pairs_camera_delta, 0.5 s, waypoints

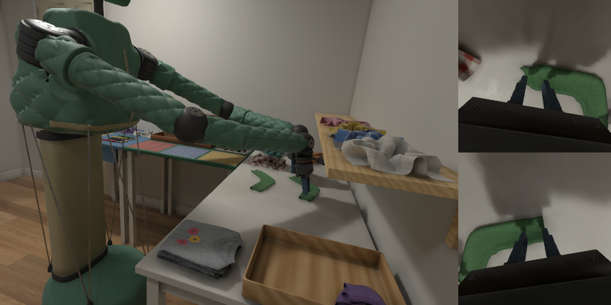R 333 165 1048, 11 98 14, -50 18 -85, 30. L 348 104 1277, -1 96 28, 38 26 -89, 30. Base. Camera 1213, 8 -96 -25

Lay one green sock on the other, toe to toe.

R: position x=+3 y=+20 z=+4 rotation rx=+2.3 ry=-0.8 rz=+4.1 | L: position x=-1 y=+21 z=+5 rotation rx=-0.2 ry=-1.1 rz=+0.3 | base forward=+0 left=+0 turn_left=+0.0
